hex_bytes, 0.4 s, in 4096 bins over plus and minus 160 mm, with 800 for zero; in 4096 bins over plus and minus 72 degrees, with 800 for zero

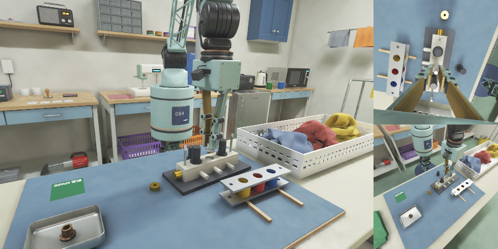R 82 228 598, 0 100 1, -56 -1 83, 18. Base. Camera 354, 1 29 96, 100 -3 0

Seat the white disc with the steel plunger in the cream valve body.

7FF7FD813800800800EBA800800800
